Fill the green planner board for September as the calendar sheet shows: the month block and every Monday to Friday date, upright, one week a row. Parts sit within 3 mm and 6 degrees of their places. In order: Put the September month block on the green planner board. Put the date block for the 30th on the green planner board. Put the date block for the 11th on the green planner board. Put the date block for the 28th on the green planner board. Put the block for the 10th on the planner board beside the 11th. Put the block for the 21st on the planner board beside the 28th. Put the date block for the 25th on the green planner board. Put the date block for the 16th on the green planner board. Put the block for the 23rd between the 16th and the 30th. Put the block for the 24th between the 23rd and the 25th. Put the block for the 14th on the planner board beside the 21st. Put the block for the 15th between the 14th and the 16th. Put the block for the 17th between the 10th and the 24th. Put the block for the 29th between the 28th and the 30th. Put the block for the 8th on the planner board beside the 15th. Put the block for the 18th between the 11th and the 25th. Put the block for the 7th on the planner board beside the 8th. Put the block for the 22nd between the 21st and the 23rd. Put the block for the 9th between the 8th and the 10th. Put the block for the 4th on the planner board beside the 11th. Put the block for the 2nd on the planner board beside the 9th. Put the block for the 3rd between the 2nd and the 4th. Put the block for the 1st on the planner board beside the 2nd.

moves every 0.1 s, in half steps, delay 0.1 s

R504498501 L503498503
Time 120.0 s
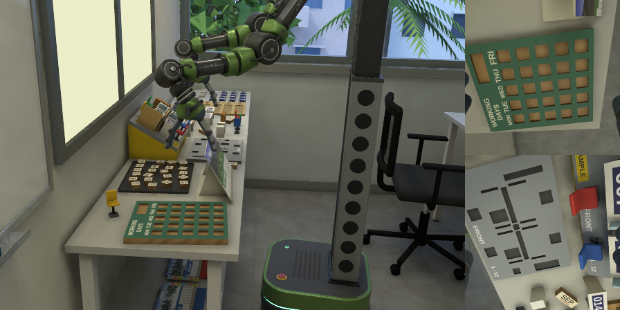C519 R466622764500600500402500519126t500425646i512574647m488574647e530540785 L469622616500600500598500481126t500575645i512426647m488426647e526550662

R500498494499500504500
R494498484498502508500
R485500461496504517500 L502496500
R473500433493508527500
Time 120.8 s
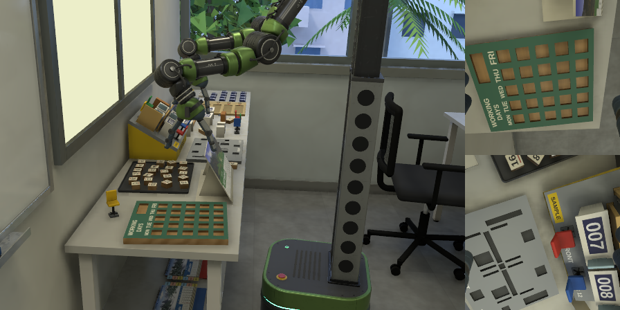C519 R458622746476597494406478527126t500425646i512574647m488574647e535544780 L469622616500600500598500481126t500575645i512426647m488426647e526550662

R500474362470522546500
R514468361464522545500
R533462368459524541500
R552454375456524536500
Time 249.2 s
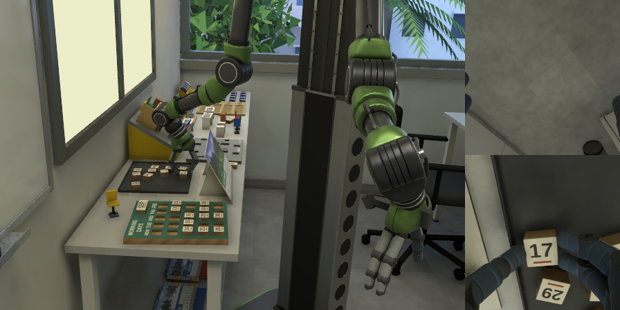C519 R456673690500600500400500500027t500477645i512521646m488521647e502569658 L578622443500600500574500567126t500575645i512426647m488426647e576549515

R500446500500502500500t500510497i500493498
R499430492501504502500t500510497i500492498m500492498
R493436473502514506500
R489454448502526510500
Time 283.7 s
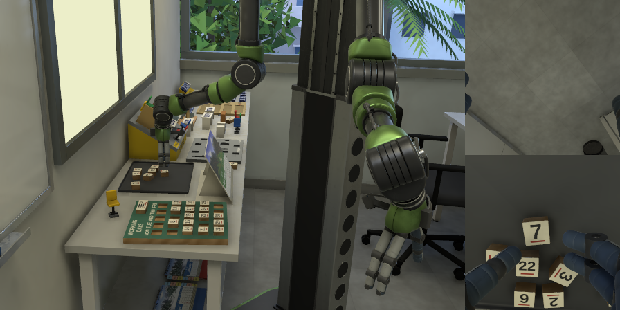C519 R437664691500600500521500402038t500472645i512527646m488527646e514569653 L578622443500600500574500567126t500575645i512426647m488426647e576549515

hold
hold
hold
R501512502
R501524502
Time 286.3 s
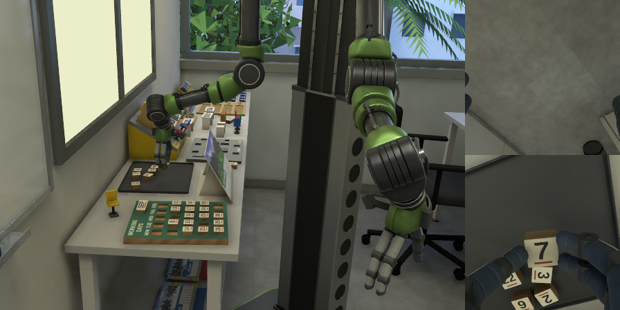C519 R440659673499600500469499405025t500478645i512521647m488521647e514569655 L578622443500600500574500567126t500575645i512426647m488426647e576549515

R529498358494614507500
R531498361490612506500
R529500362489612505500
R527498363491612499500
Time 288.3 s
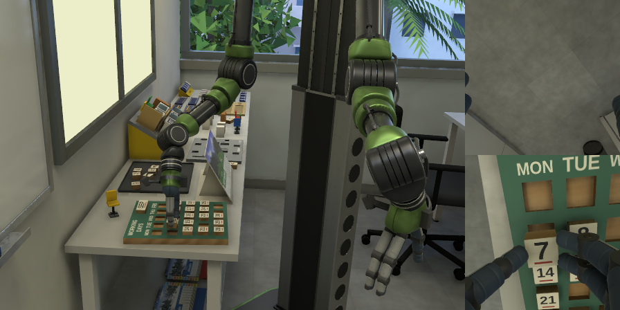C519 R459664571500600501497499600025t500478645i512521647m488521647e505569649 L578622443500600500574500567126t500575645i512426647m488426647e576549516

hold
hold
R501504502
R502510504500502500500
R500518504
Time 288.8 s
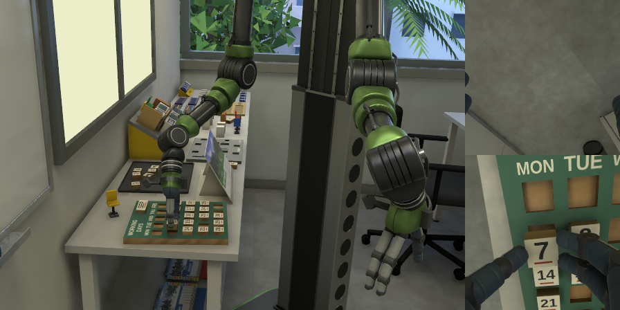C519 R459665570500600500497500600025t500478645i512521647m488521647e505569649 L578622443500600500574500567126t500575645i512426647m488426647e576549516

R500520504
R499518503
R501516502
R501512502
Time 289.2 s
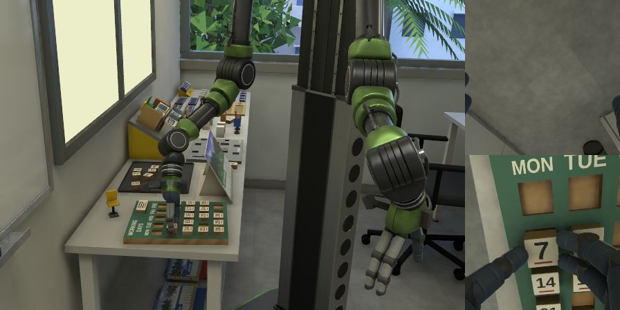C519 R459669571500600501498499600025t500478645i512521647m488521647e504569648 L578622443500600500574500567126t500575645i512426647m488426647e576549516

R501508502
hold
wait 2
Rt500505499i500495499m500495499
Rt500499500i500499500m500499500
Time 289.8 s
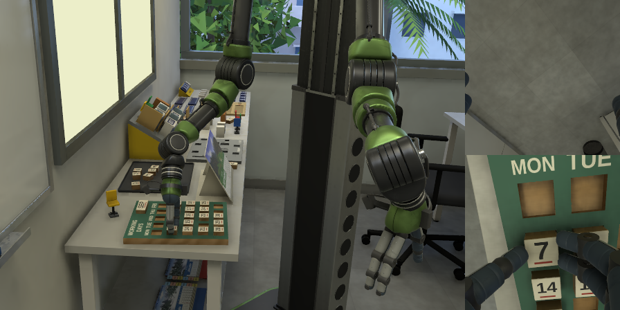C519 R459670571500600501498499600025t500478645i512521647m488521647e503569647 L578622443500600500574500567126t500575645i512426647m488426647e576549516

Rt500499500i500501500m500501500
Rt500498500i500503500m500503500
Rt500498500i500503500m500503500
hold
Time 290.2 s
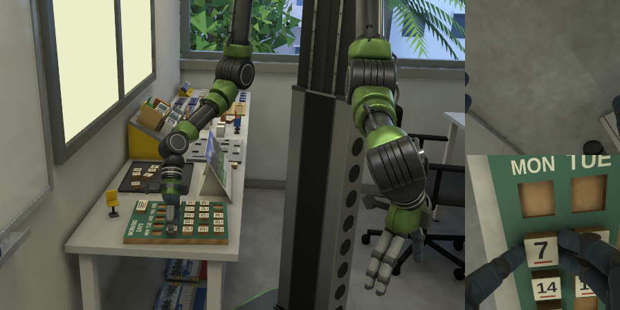C519 R459670571500600501498499600030t500476645i512522647m488523647e503569647 L578622443500600500574500567126t500575645i512426647m488426647e576549516

Rt500500499i500502500m500502500
Rt500501500i500502500m500502500
R500492504i500502500m500502500
R500478504
R499462509500502500500t500498500i500503500m500504500
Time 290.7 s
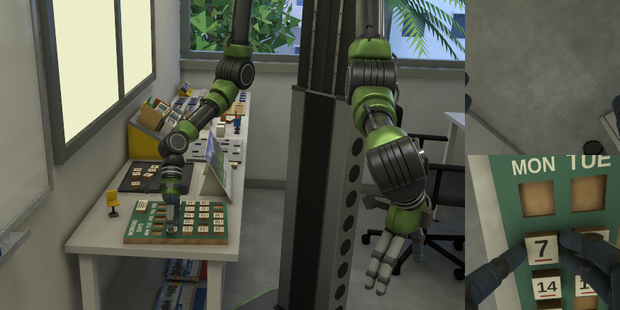C519 R459669571500600501497499600032t500476645i512524647m488524647e503569647 L578622443500600500574500567126t500575645i512426647m488426647e576549516

R497448519500506500500t500497500i500503500m500503500
R490452543500516500500t500497500m500502500
R479468578500526500500i500501500
R469486613500538500500
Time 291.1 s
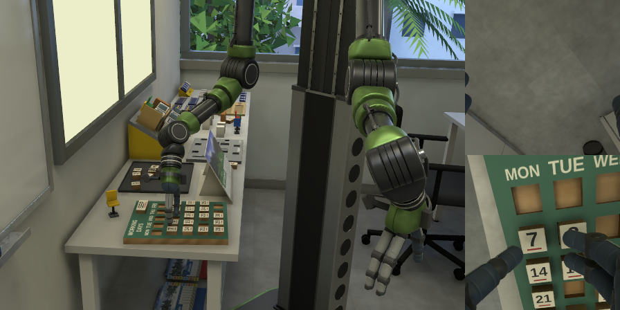C519 R458662575500600501503499600037t500473645i512527647m488527647e507569652 L578622443500600500574500567126t500575645i512426647m488426647e576549516

R462496637500548500500t500499500
R460500652500554500500
R458502659500556500500
R457502661501556502500
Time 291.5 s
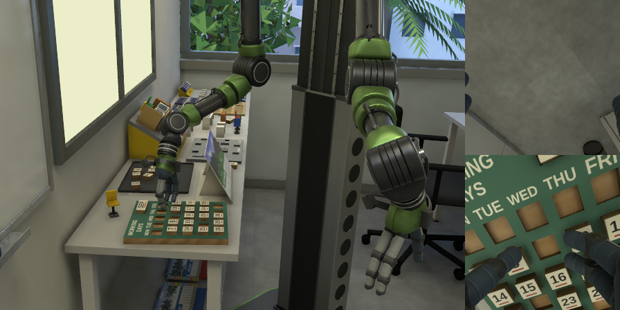C519 R451661598501600500530500595038t500472645i512527647m488527647e517569662 L578622443500600500574500567126t500575645i512426647m488426647e576549516

R457504661501556502500
R455504662503556501500
R456504664503556501500
R456504664503556501500
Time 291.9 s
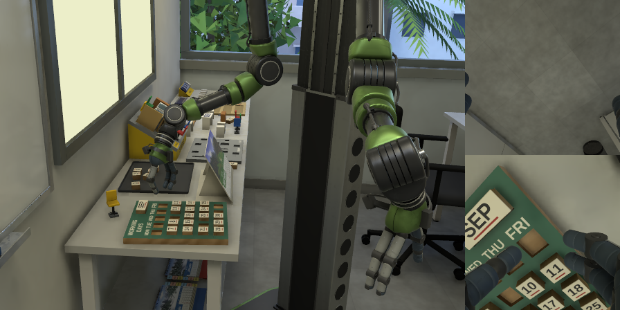C519 R444661625501600499560500580038t500472645i512527647m488527647e528567661 L578622443500600500574500567126t500575645i512426647m488426647e576549515

R458504663503556501500
R456504664503556501500
R456504664503556501500
R456504664503556501500
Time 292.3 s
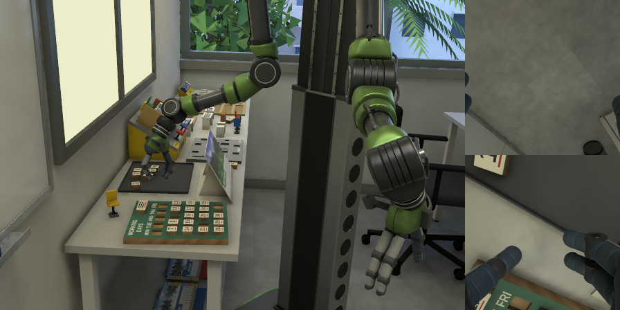C519 R436662652500600499583500556038t500472645i512527647m488527647e528567653 L578622443500600500574500567126t500575645i512426647m488426647e576549515

R456502664503558501500
R457504661502556499500
R460504652502552499500
R465506628502544499500
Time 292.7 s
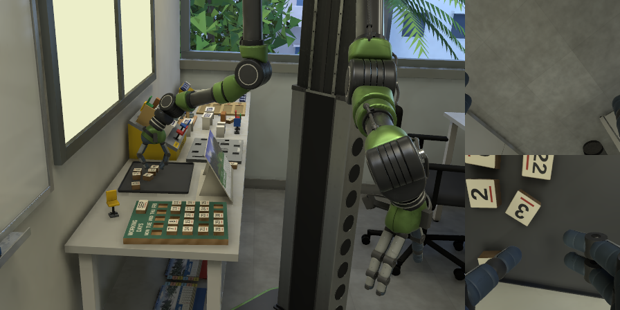C519 R429662679500600499597501526038t500472645i512527647m488527647e518569651 L578622443500600500574500567126t500575645i512426647m488426647e576549515

R474512593502532499500
R485514558502520499500
hold
R498504512
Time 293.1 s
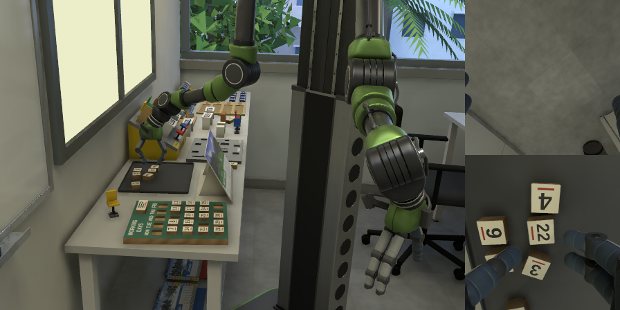C519 R425664693500600499600500509038t500472645i512527647m488527647e508569655 L578622443500600500574500567126t500575645i512426647m488426647e576549515

hold
hold
hold
R499510503
R499520503
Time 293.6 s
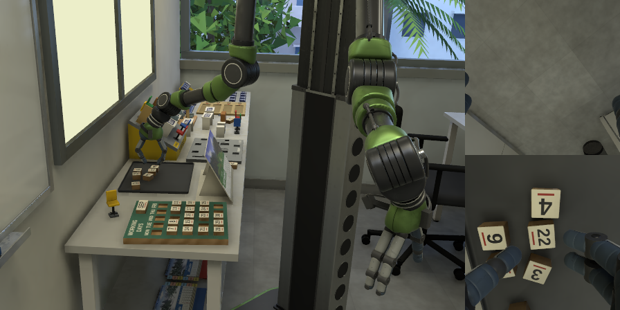C519 R425664694500600500600500507038t500472645i512527647m488527647e508569656 L578622443500600500574500567126t500575645i512426647m488426647e576549515

R498532501
R500536500
R501534502
R501526502t500504500i500495500m500495500
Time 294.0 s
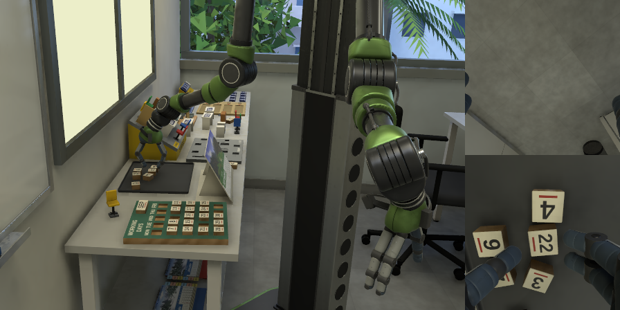C519 R425669694500600500600500507038t500472645i512527647m488527647e505569657 L578622443500600500574500567126t500575645i512426647m488426647e576549515

R501518502i500494500
Rt500504500m500494500
R501506502t500504501i500494500m500494500
Rt500504501i500494500m500494500
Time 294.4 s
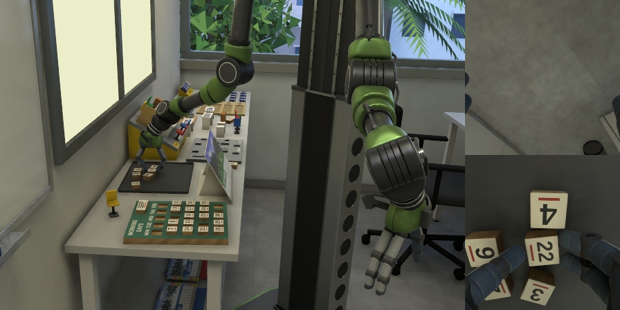C519 R425673694500600500600500507030t500476645i512522647m488523647e503569658 L578622443500600500574500567126t500575645i512426647m488426647e576549515

Rt500501500i500499500m500499500
R503498501t500505498i500497499m500497499
R503486501t500509496i500494497m500494497
R503470501t500512496i500491497m500491497
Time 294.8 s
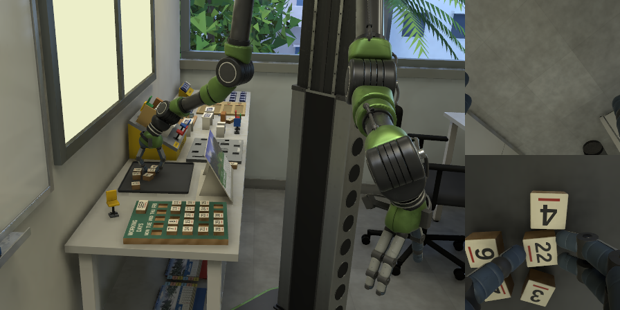C519 R425673694500600500600500507027t500476646i512520647m488521647e503569659 L578622443500600500574500567126t500575645i512426647m488426647e576549515

R502444499500496500500t500510496
R505428491500492500500t500510496m500491497
R515434470500474500500t500510497i500491497
R531456444500454500500
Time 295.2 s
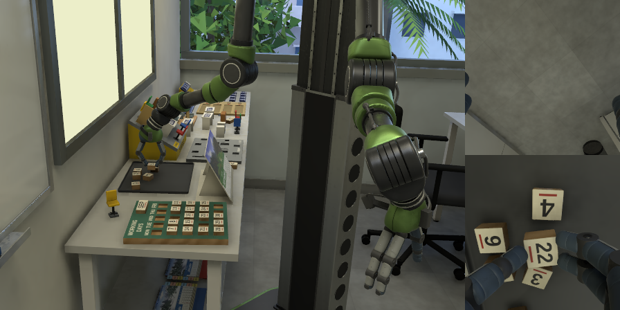C519 R425665694500600500600500509025t500478645i512520647m488520647e507569656 L578622443500600500574500567126t500575645i512426647m488426647e576549515

R549478410500428500500
R561490383500406500500
R570496367498392501500
R573498359498386501500
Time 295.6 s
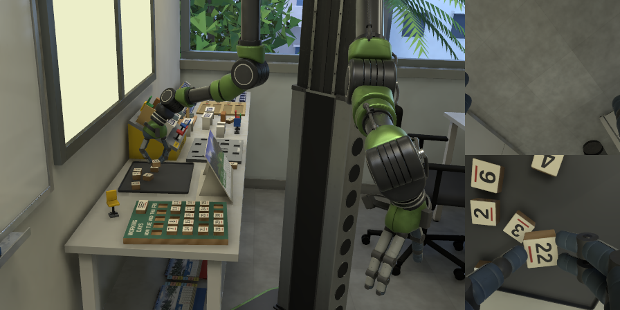C519 R432659680500600501590499545025t500478645i512520646m488520646e517569650 L578622443500600500574500567126t500575645i512426647m488426647e576549515

R574500356497384499500
R574500356497382499500
R574500356497382499500
R574500356497382499500
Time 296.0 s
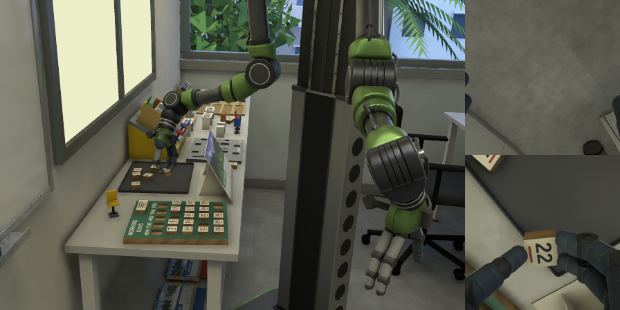C519 R444659655500600501541499591025t500478645i512520646m488520646e527567650 L578622443500600500574500567126t500575645i512426647m488426647e576549515

R577500357497382499500
R575500358497382499500
R575500358497384497500
R573498359497386497500
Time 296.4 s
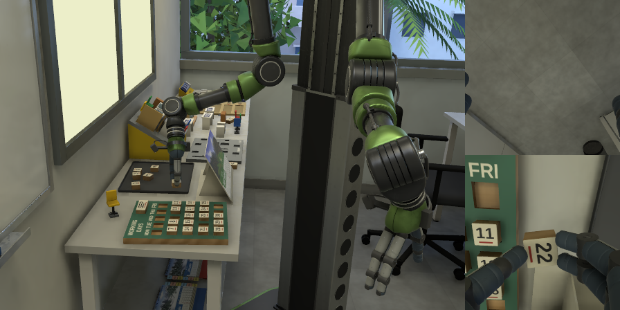C519 R457659631499600501473498596025t500478645i512520646m488520646e530567658 L578622443500600500574500567126t500575645i512426647m488426647e576549515

R573498359497386499500
R575498358497384499500
R573500359499386498500
R571500364498392496500
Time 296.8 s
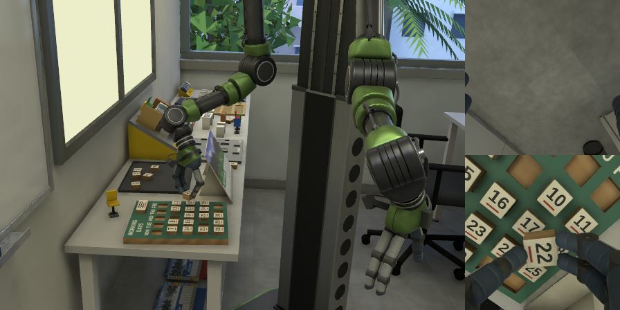C519 R469659606499600501418499558025t500478645i512520646m488520646e520568663 L578622443500600500574500567126t500575645i512426647m488426647e576549515

R559508386498410496500
R545518416499432498500
R527530450499460498500
R514534477499480498500
